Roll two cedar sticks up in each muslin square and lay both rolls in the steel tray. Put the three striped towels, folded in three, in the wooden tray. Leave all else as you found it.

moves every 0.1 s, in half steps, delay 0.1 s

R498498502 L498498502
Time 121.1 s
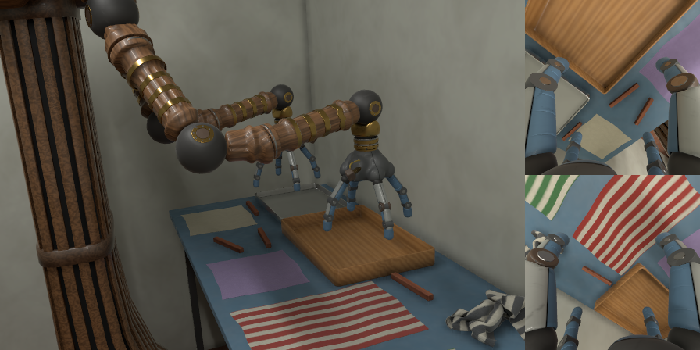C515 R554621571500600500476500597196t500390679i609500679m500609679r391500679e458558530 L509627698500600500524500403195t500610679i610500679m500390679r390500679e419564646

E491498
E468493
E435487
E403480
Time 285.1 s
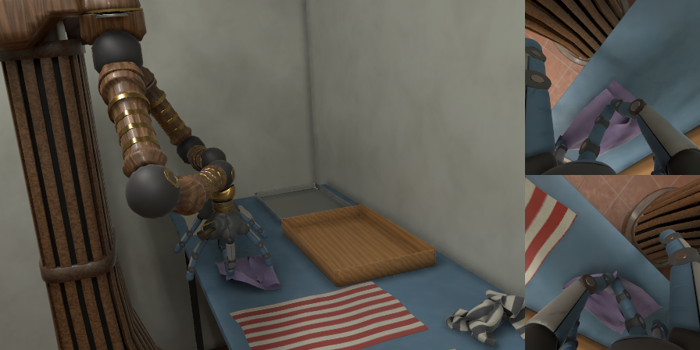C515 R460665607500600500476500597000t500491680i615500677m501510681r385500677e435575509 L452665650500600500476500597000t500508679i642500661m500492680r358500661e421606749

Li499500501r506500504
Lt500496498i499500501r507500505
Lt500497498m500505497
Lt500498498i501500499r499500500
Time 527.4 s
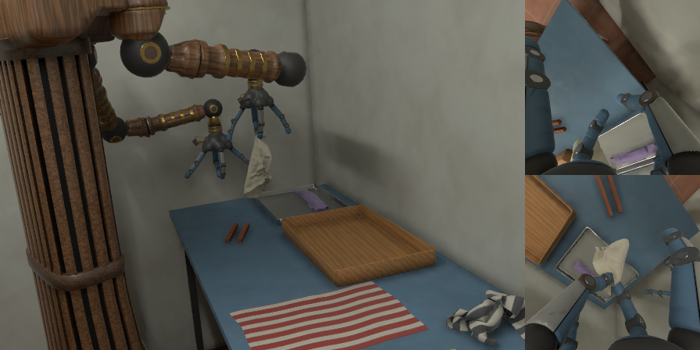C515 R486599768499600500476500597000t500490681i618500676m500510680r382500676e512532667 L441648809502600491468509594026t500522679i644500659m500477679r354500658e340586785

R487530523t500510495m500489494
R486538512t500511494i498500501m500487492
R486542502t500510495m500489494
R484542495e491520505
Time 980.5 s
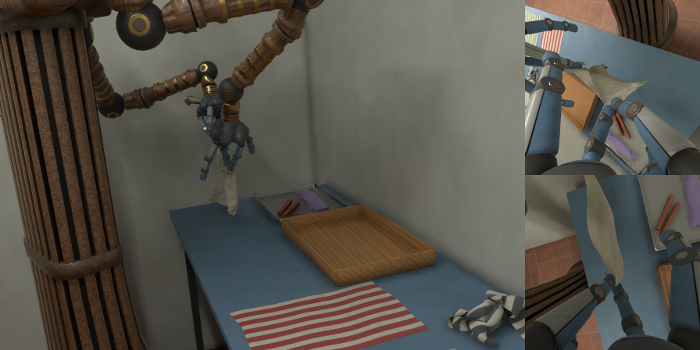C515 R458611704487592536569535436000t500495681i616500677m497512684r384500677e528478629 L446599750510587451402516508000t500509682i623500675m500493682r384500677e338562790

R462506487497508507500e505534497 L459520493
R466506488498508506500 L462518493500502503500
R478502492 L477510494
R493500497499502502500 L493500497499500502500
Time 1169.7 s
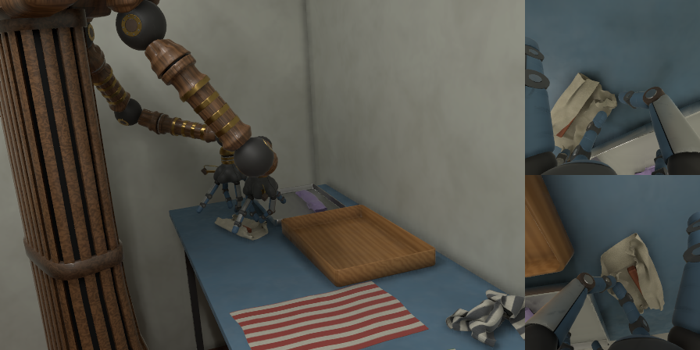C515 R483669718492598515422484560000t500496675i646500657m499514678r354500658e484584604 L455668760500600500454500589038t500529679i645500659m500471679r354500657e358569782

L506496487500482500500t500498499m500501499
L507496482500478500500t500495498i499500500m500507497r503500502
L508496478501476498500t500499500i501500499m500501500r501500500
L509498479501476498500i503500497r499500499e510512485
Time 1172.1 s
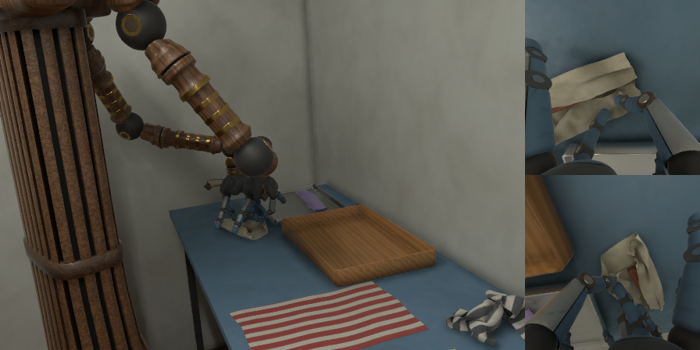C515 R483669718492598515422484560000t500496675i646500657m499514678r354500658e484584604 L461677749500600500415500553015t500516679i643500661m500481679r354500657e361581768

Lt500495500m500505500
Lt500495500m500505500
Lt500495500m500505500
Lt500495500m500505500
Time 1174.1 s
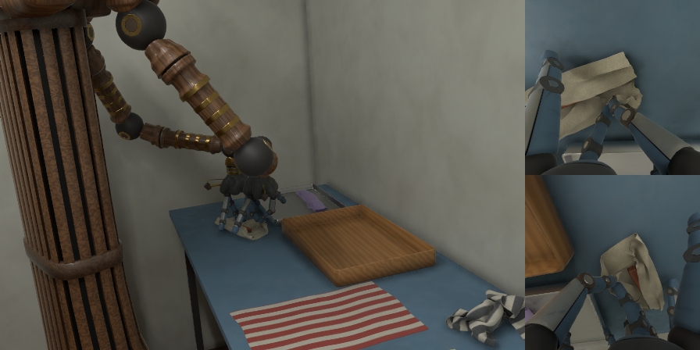C515 R483669718492598515422484560000t500496675i646500657m499514678r354500658e484584604 L461676749501600501415500553000t500504681i624500674m500492682r361500663e361581768

Lr508500506
L495502496
hold
hold
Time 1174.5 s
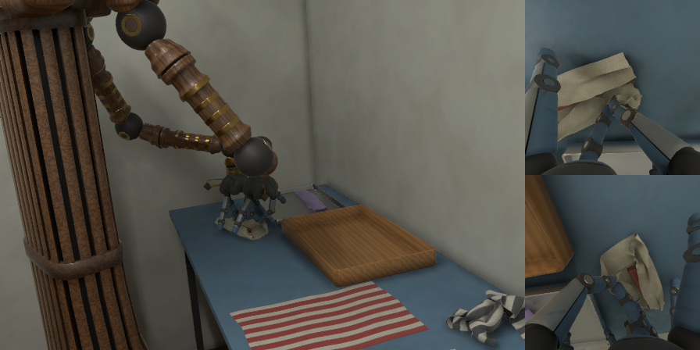C515 R483669718492598515422484560000t500496675i646500657m499514678r354500658e484584604 L460677749501600501415500553000t500504681i629500671m500492682r364499666e360581768

Lr508501505
Lr508500505
Lr508500505
Lr508500504
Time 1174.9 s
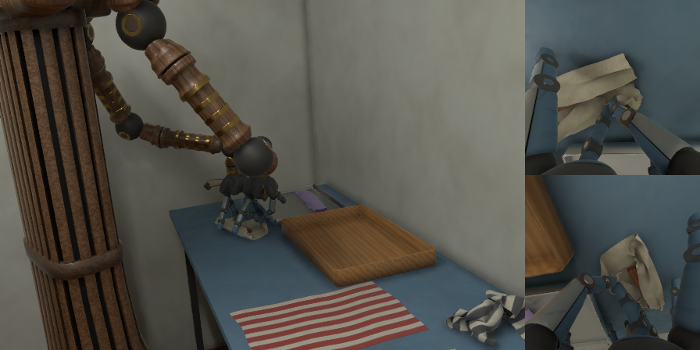C515 R483669718492598515422484560000t500496675i646500657m499514678r354500658e484584604 L460677749500600500415500553000t500504681i629500671m500492682r374500673e361581768

hold
Lr504500502
Lr505500502
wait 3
L498496499
L500490500
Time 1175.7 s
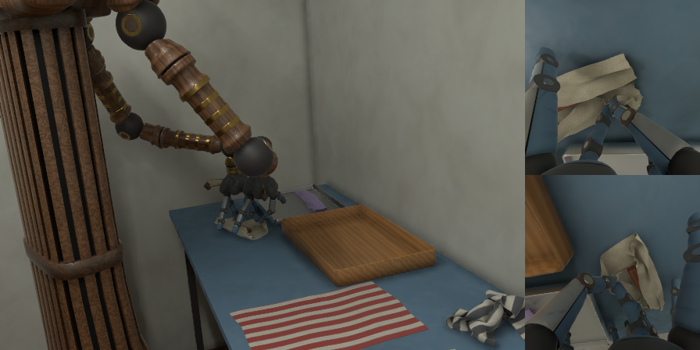C515 R483669718492598515422484560000t500496675i646500657m499514678r354500658e484584604 L460677749500600500415500553000t500504681i629500671m500492682r384500677e361581768

L500484500
L500480500
L500478500
L500480500
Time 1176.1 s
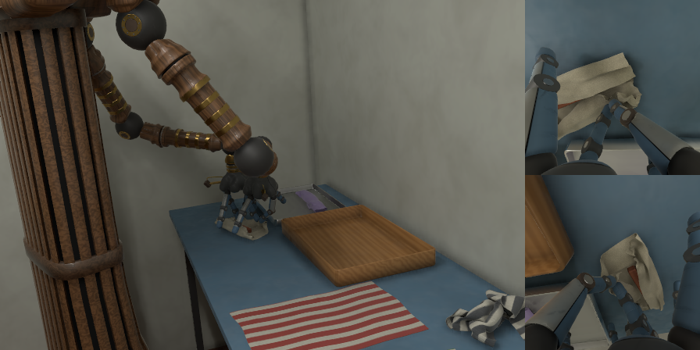C515 R483669718492598515422484560000t500496675i646500657m499514678r354500658e484584604 L461673749500600500415500553000t500504681i629500671m500492682r384500677e361580769

L502480501
L502480501e508490512
L500484500
L498488499t500498499i501500499m500503498r499500499
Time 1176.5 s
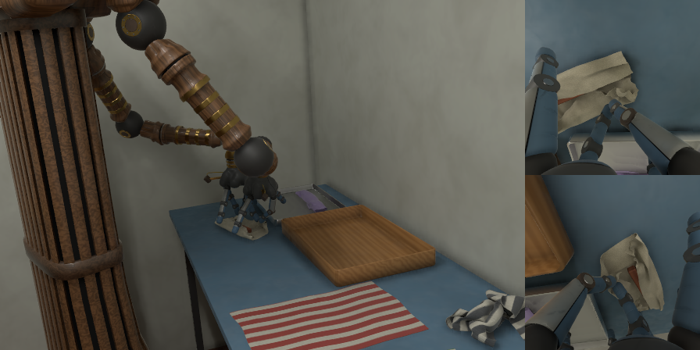C515 R483669718492598515422484560000t500496675i646500657m499514678r354500658e484584604 L461669749500600500415500553000t500504681i629500671m500492682r384500677e361579771

L498492499t500503498i508500494m500501497r486500493
Lt500503497i512500491r479500488
Li514500489m500502497r479500487
Lt500499498i512500490m500503497r485500490
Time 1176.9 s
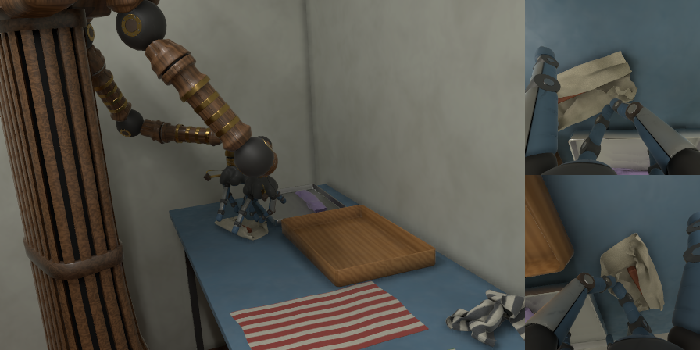C515 R483669718492598515422484560000t500496675i646500657m499514678r354500658e484584604 L461668749500600500415500553000t500509679i636500666m500491680r365500666e361579772

Lt500496497i506500495m500506496r495500496
Lt500492496i505500496m500511494r501500500
L498502499t500499498i505500496m500504496r501500500
L497504497t500513501i505500496m500490499r495500497
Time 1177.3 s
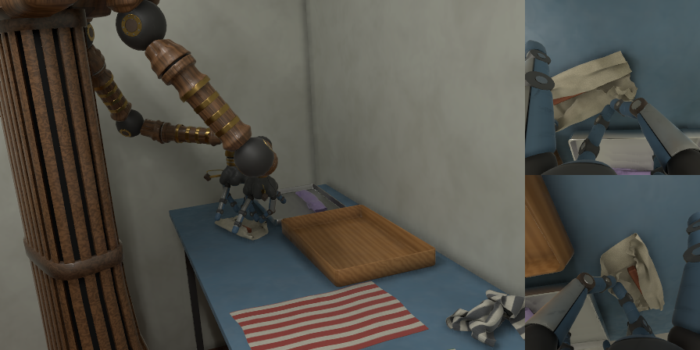C515 R483669718492598515422484560000t500496675i646500657m499514678r354500658e484584604 L461668749500600500415500553000t500507678i640500663m500492679r361500663e361579772

L497504497t500517501i504500496m500481501r494500496
L498504499t500517501i503500497m500481502r494500496
L500504497t500509500i504500496m500488501
L498504496
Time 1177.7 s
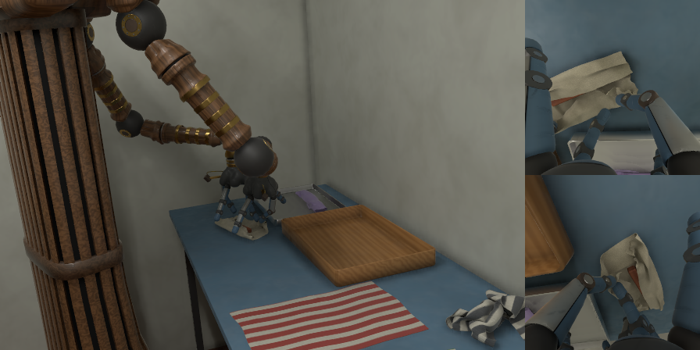C515 R483669718492598515422484560000t500496675i646500657m499514678r354500658e484584604 L461669749500600500415500553030t500525679i642500661m500476679r354500658e361579771

L497504497t500501500m500499500
L497504500t500499500r498500498
L498502499
Lm500501500
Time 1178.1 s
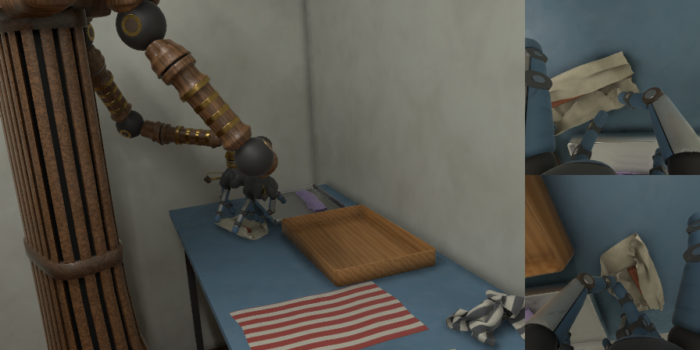C515 R483669718492598515422484560000t500496675i646500657m499514678r354500658e484584604 L461670749500600500415500553034t500527679i643500661m500473679r356500659e361579771

hold
hold
L498508499
L498516499
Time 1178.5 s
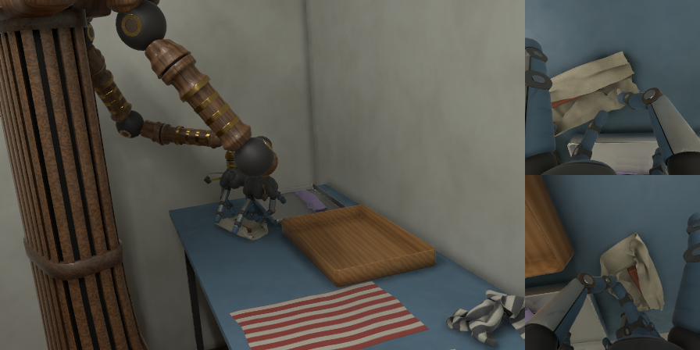C515 R483669718492598515422484560000t500496675i646500657m499514678r354500658e484584604 L461671749500600500415500553033t500526679i643500661m500474679r356500659e361580770

L497520497
L498520499
L498520499
L498516499
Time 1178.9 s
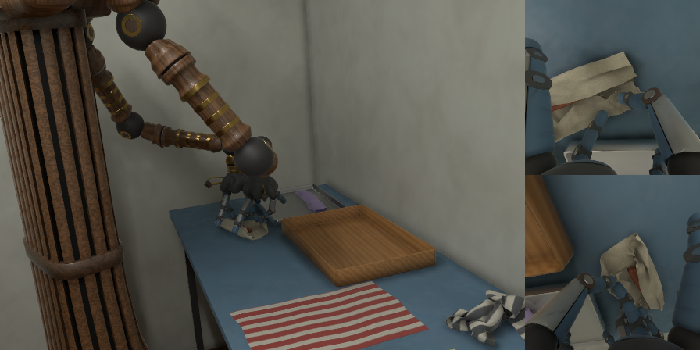C515 R483669718492598515422484560000t500496675i646500657m499514678r354500658e484584604 L461676749500600500415500553033t500526679i643500661m500474679r356500659e362581769

L498510499r498500498
hold
hold
Lt500498500i503500497m500503500
Lt500496500m500505500
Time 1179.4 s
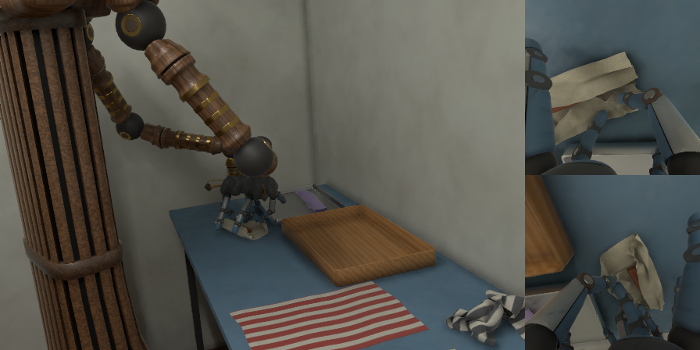C515 R482669718492598515422484560000t500496675i646500657m499514678r354500658e484584604 L461677749500600501415500552031t500525678i642500661m500474679r357501660e362581768

Lt500496500m500505500
Lt500496501i504500496m500505500
Lt500496501m500505500
Lt500496500m500505500
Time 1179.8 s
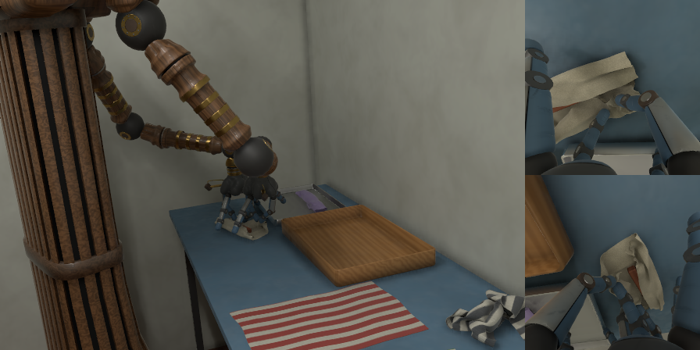C515 R482669718492598515422484560000t500496675i646500657m499514678r354500658e484584604 L461677749500600501415500552019t500519679i641500662m500480679r357501660e362581768

Lt500495500m500506500
Lt500495500m500506500
Lt500496500m500506499
Lt500496500m500506499
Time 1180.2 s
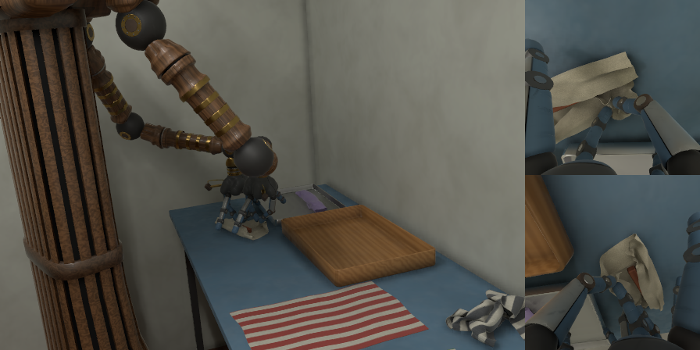C515 R482669718492598515422484560000t500496675i646500657m499514678r354500658e484584604 L461677749500600500415500552006t500513679i641500662m500487679r357501660e362581768

Lt500496500m500506499
Lt500496501m500506500
Lt500495500m500507501
Lt500499499m499504499
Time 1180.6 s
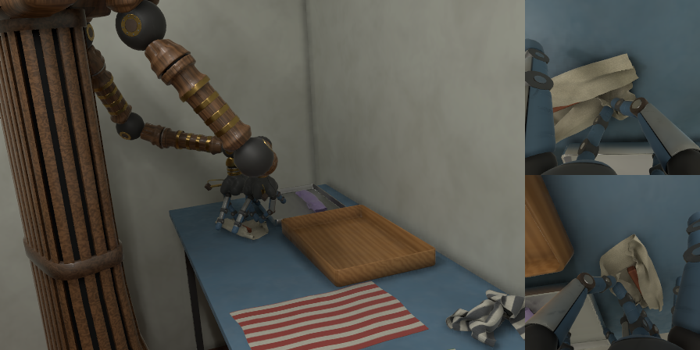C515 R482669718492598515422484560000t500496675i646500657m499515678r354500658e484584604 L461677749500600500415500552000t500510680i641500662m501490681r357501661e362581768

L497504500500502500500t500489494i503500497m499516491r499499499
Lt500480488i499500500m499526482r502499502
Lt500475485i496500503m499534476r506499505
Li494500504r508499506
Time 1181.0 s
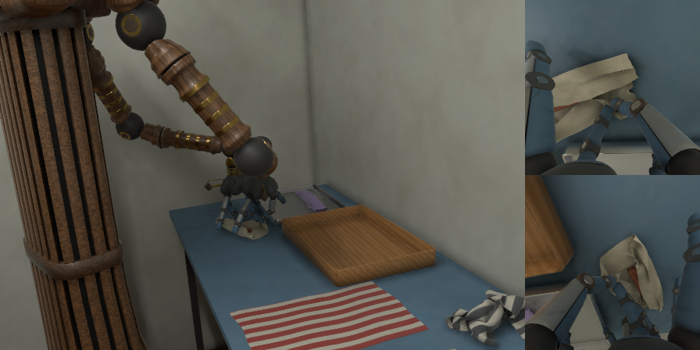C515 R482669718492598515422484560000t500496675i646500657m499515678r354500658e484584604 L461677749501600501415500553000t500510680i634500667m501491681r359501662e361581768

Li496500503r510499507
Li498500501
Lr508499506
Li501500499
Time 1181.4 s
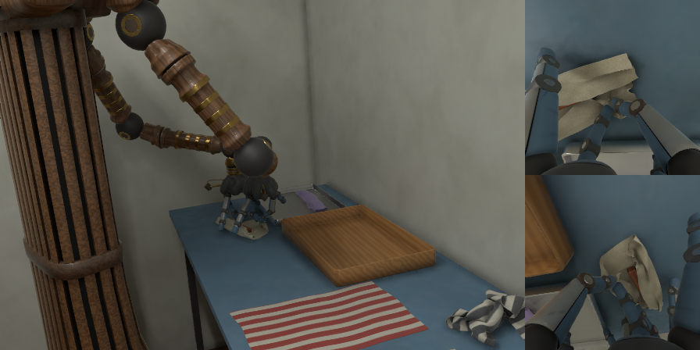C515 R483669718492598515422484560000t500496675i646500657m499515678r354500658e484584604 L461677749501600502415500553000t500509680i626500673m501491681r360501663e361581768

Lr508499506
hold
Li504500497
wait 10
L495502496
L497498497
L497492497
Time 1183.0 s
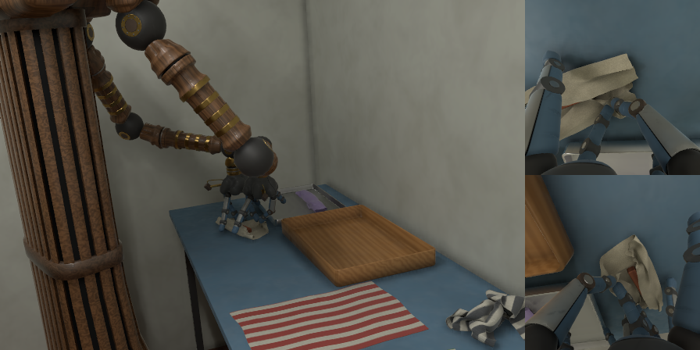C515 R483669718492598515422484560000t500496675i646500657m499514678r354500658e484584604 L461677749501600502415500553000t500509680i623500675m500491681r361500664e361581769

L497486497r508500506
L497484500r508500505
L499482502t500479487i506500496m500531479r508500505
L500482500t500485491m500522486r508500505
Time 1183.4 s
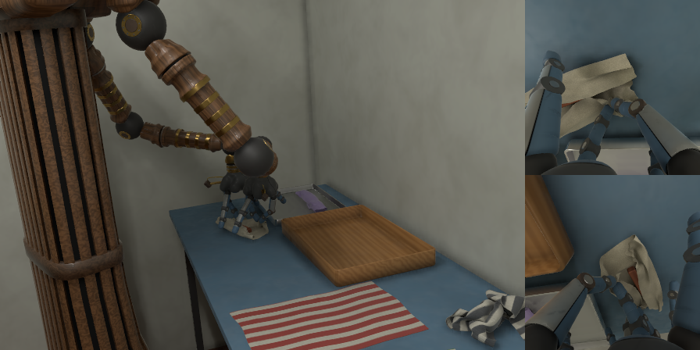C515 R483669718492598515422484560000t500496675i646500657m499514678r354500658e484584604 L461673749500600500415500553000t500509680i623500675m500491681r372500671e361580769

L500482500t500487493m500519489r508500505
L498482499r505500503
L498482499r502500501
L500486500
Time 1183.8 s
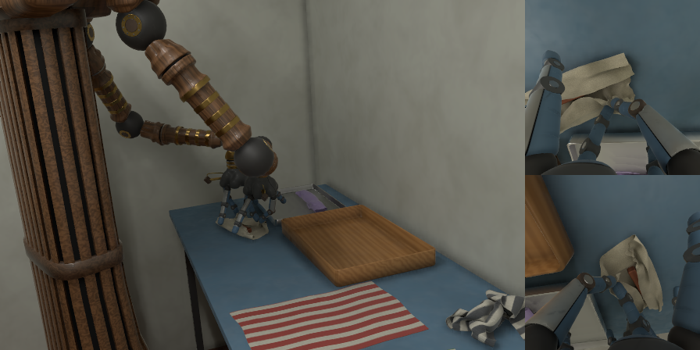C515 R483669718492598515422484560000t500496675i646500657m499514678r354500658e484584604 L461670749500600500415500553000t500509680i623500675m500490681r379500675e361580771

L500490500
Lr501500500
hold
Lr502500500
Lr503500501
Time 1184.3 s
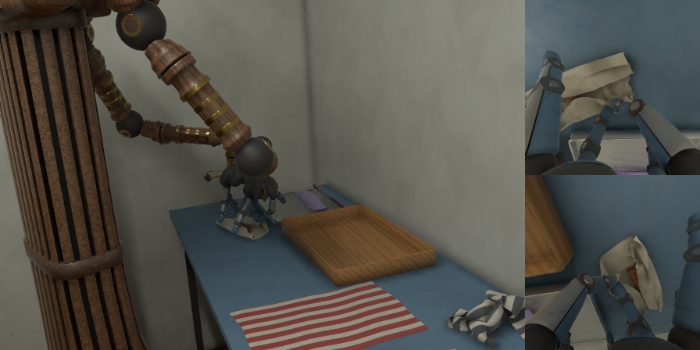C515 R483669718492598515422484560000t500496675i646500657m499514678r354500658e484584604 L462669749500600500415500553000t500509680i623500675m500490681r381500676e361579771

Lr504500502
R498496499 L498496499
R497492497 L498492499500502500500
R498488496 L496490499
R498486496 L496488499500502500500
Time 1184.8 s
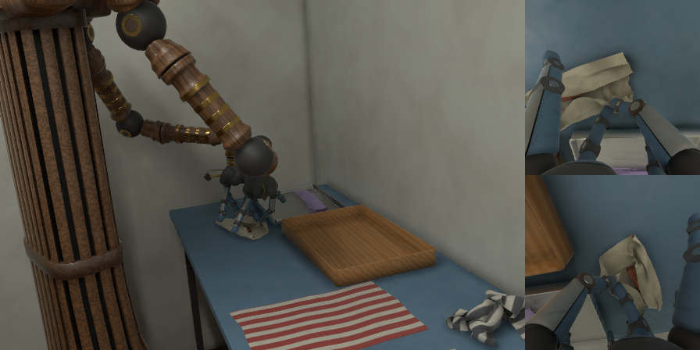C515 R482668718492598515422484560000t500496675i646500657m499514678r354500658e484584604 L461667749500600500416500554000t500509680i623500675m500490681r384500677e361579771

R498486496500498500500 L496488499500504500500
R498486496 L497488500
R498484496 L497486500500502500500
R498484496 L496486499500502500500
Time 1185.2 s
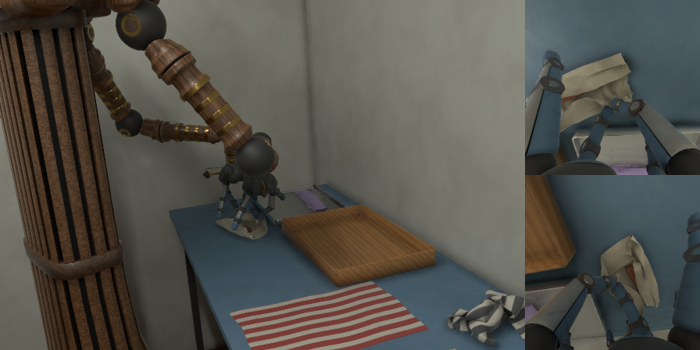C515 R482665717492598515421484560000t500496675i646500657m499514678r354500658e485583603 L461664749500600500417500556000t500509680i623500675m500490681r384500677e360578772

R498486496500498500500 L496486499500502500500e504490511
R498486496 L497488500500502500500
R498488496 L497490500500502500500
R497492497 L496492499500502500500
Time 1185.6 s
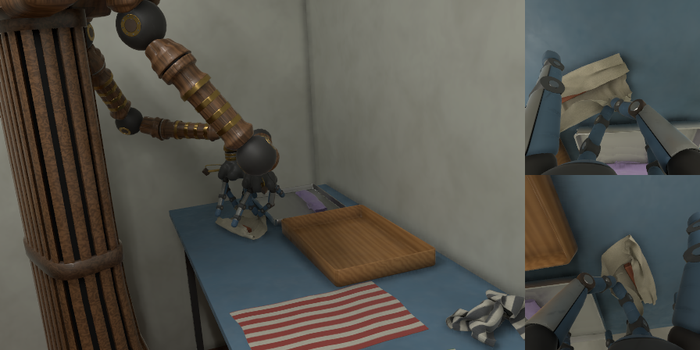C515 R482662717491598515421484559000t500496675i646500657m499514678r354500658e486582602 L460662749500600500418500557000t500509680i623500675m500490681r384500677e360577774

hold
R498496499
hold
hold
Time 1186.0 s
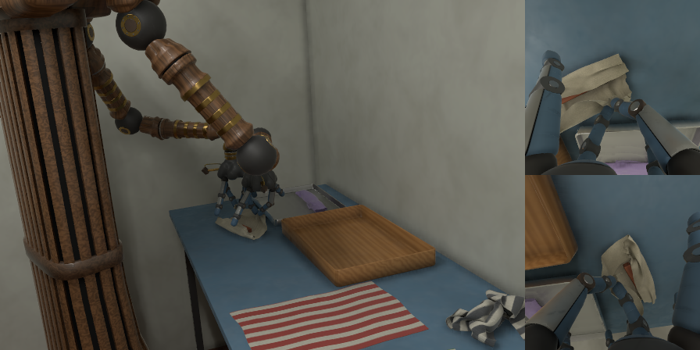C515 R482662717491598515421484559000t500496675i646500657m499514678r354500658e486582602 L460662749500600500418500557000t500509680i623500675m500490681r384500677e360577774

hold
R495496496 L496496499
R494492495 L493494497
R491488492 L488492496500502500500
R490486490 L484492495
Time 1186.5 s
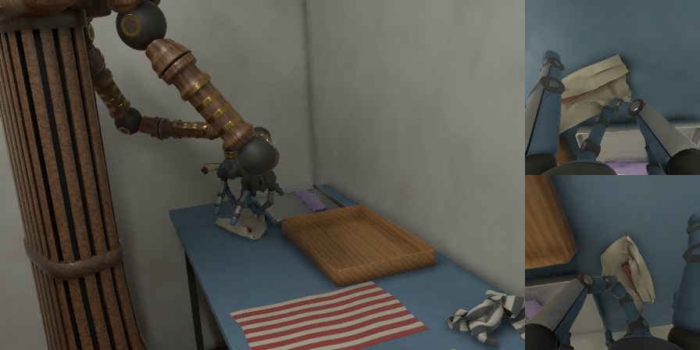C515 R481660716491598515421484559000t500496675i646500657m499515678r354500658e486582601 L459661749500600500418500558000t500509680i623500675m500490681r384500677e358577775

R489486488499500502500 L482490493500502500500
R486488489 L483492492
R486488489 L484494495502502501500t500486492m500521488
R484490487 L482494493t500488493m500520489
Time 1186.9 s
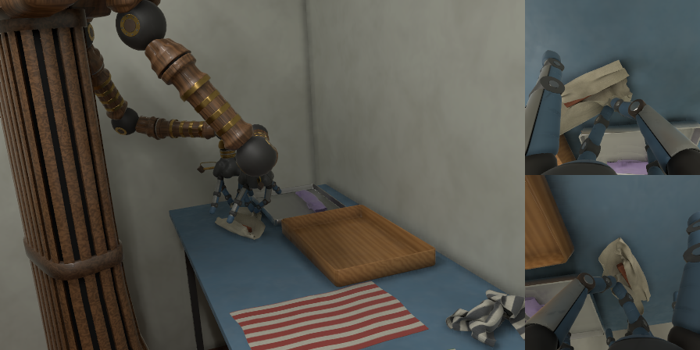C515 R478658714491598515421484559000t500496675i646500657m499515678r354500658e485582599 L456659748500600500419500559000t500509680i623500675m500490682r384500677e355577775

R486492486 L482496493500502500500
R483494486 L483496492500502500500t500486492m500523487
R482496488 L483498492t500484490m500526484
R484498487 L482500493499502502500t500482489m500529482
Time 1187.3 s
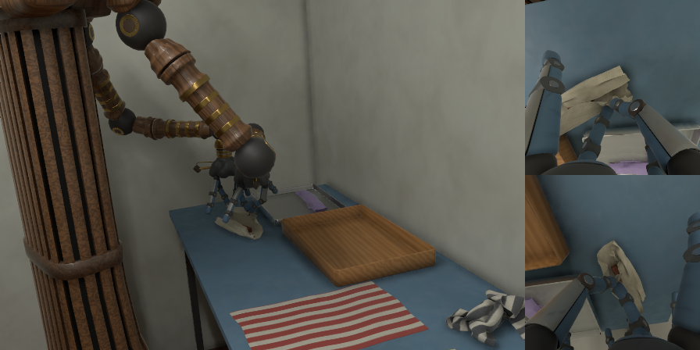C515 R475656711491598515421484559000t500497675i646500657m500516678r354500658e484583596 L452659746500600500420500560000t500508680i623500675m500490682r384500677e352577775

R483500486 L482502493t500480487m500532479
R482502488m500491495 L483504492502502501500t500478485m500534476
R483502489 L483504492t500477485m500536475
R484502487 L485502493
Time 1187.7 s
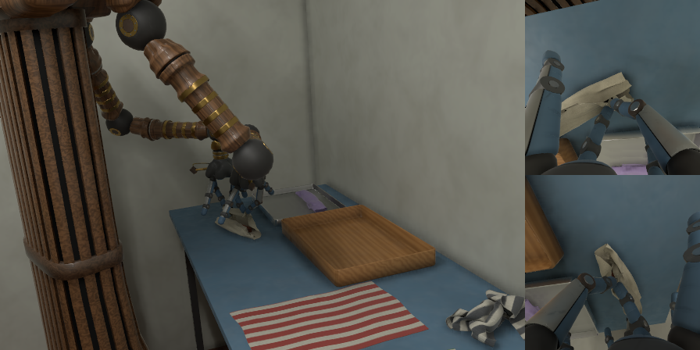C515 R471657709491598515421484559000t500497674i646500657m500516678r354500658e483583594 L449660744500600500421500561000t500508680i623500675m500490682r384500677e350577775

R486502489 L487502494500502500500
R491500492 L488502496
R497500495m500491495
hold
